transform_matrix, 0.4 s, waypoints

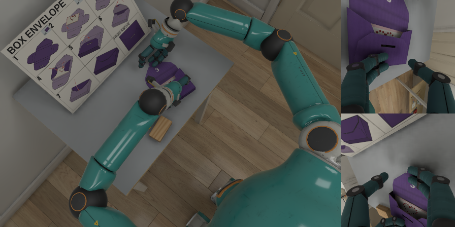R 646 -156 833, 11 58 -80, -9 -80 -59, 39, tips 0 -29 146, 12 27 146, -12 27 147. L 490 -160 851, 10 -58 -81, -3 -81 58, 39, tips 0 29 145, 12 -28 147, -12 -27 146. Base. Camera 258 115 1748, 21 -21 -96, -70 -71 0
right matrix: 0.990 -0.090 0.108 0.646 -0.137 -0.801 0.583 -0.156 0.034 -0.592 -0.805 0.833; gripper: 0.039; thumb: 0.000 -0.029 0.146; index: 0.012 0.027 0.146; middle: -0.012 0.027 0.147
left matrix: 0.994 -0.027 0.104 0.490 0.038 -0.815 -0.579 -0.160 0.100 0.579 -0.809 0.851; gripper: 0.039; thumb: 0.000 0.029 0.145; index: 0.012 -0.028 0.147; middle: -0.012 -0.027 0.146
base: 0.000 0.000 0.000

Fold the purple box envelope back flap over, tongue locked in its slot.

right matrix: 0.991 -0.098 0.096 0.637 -0.136 -0.798 0.587 -0.154 0.019 -0.594 -0.804 0.833; gripper: 0.040; index: 0.012 0.028 0.147; middle: -0.012 0.028 0.147
left matrix: 0.994 -0.029 0.107 0.492 0.038 -0.815 -0.578 -0.160 0.104 0.578 -0.809 0.844; gripper: 0.049; index: 0.012 -0.027 0.147; middle: -0.012 -0.047 0.149
